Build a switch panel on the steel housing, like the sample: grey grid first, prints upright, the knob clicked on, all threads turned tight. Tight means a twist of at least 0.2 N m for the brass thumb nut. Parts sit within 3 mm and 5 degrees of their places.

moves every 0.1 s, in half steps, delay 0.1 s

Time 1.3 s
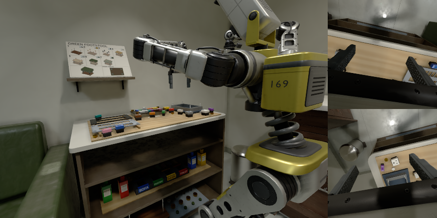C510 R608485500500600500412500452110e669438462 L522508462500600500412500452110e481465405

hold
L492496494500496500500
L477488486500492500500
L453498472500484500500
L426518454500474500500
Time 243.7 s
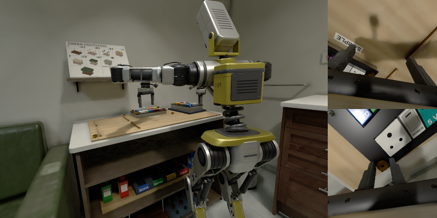C510 R578549568500600500497500600030e633493520 L467539507500600500437500423110e444487439

R500500500500612500500
R500500500500612500500
R500500500500612500500
R500500500500612500500
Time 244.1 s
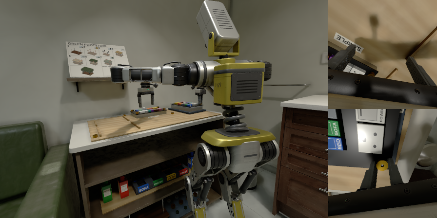C510 R578549568500600500571500571024e633494520 L467539507500600500437500423110e444487439

R500500500500614500500
R500500500500598500510
R500500500500518500506
R500500500500432500500
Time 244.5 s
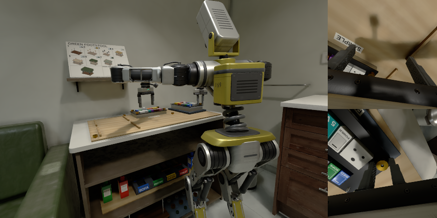C510 R578549568500600500600500507032e632494520 L467539507500600500437500423110e444487439

R500500500500390500500
R500500500500382500500
R500500500499382502500
R500500500499382502500
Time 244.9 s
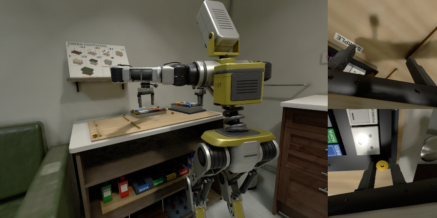C510 R578549568500600500565500576030e633494520 L467539507500600500437500423110e444487439

R500500500500382500500
R500500500500396500470
R500500500500478500500
R500500500500568500500
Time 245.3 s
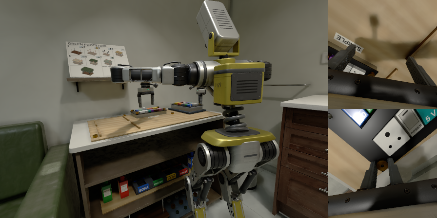C510 R578549568500600500496500600023e633494520 L467539507500600500437500423110e444487439

R500500500500610500500
R500500500500618500500
R500500500500618500500
R500498500500618500500
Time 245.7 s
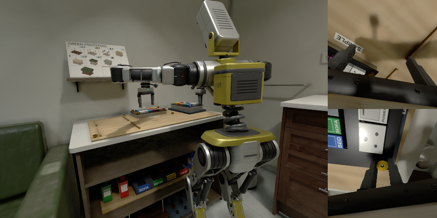C510 R578549568500600500568500573023e633494520 L467539507500600500437500423110e444487439

R500498500500618500500
R500498500500602500510
R500498500500522500507
R500500500500434500500
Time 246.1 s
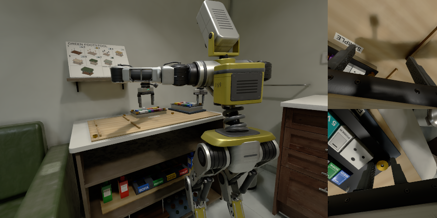C510 R578549568500600500600500507033e633494520 L467539507500600500437500423110e444487439

R500502500500390500500
R500500500500382500500
R500500500500382500500
R500500500500382500500
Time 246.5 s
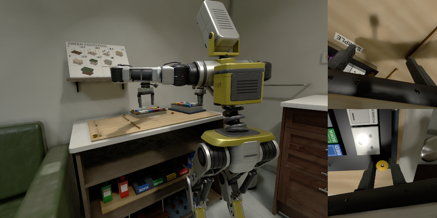C510 R578549568500600500573500568030e633494520 L467539507500600500437500423110e444487439

R500500500500382500500
R500500500500396500470
R500500500500478500500
R500500500500568500500
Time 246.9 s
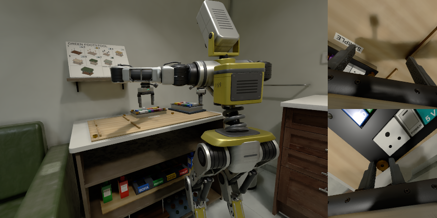C510 R578549568500600500496500600023e633494520 L467539507500600500437500423110e444487439

R500500500500610500500
R500500500500618500500
R500500500500618500500
R500500500500618500500
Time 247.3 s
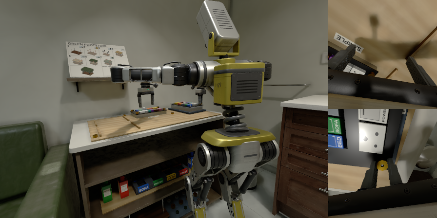C510 R578549568500600500568500573022e633494520 L467539507500600500437500423110e444487439

R500500500500618500500
R500500500500602500510e500496500
R500500500500522500508
R500500500500434500500
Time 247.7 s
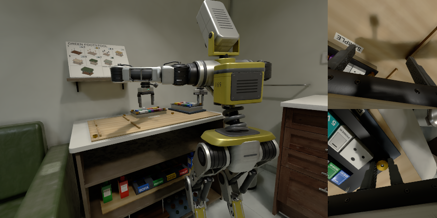C510 R578549568500600500600500508032e633494520 L467539507500600500437500423110e444486439

R500500500498390499500
R500498500500382500500
R500500500500382500500
R500500500500382500500
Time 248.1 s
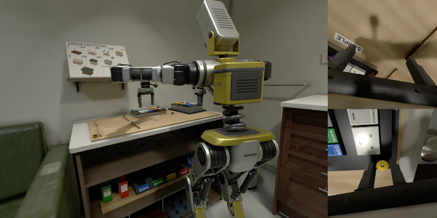C510 R578549568500600500565500576030e632493520 L467539507500600500437500423110e444486439

R500500500500382500500
R500500500500398500470
R500500500500478500500
R500500500500566500500
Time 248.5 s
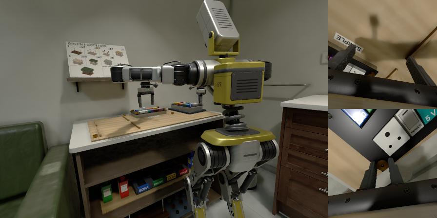C510 R578549568500600500497500600022e633493520 L467539507500600500437500423110e444486439

R500500500500610500500
R500500500500618500500
R500500500500618500500
R500500500500618500500
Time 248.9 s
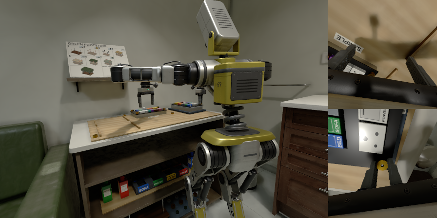C510 R578549568500600500568500573022e633494520 L467539507500600500437500423110e444486439

R500500500500620500500
R500500500500612500500
R500498500500570500500
hold
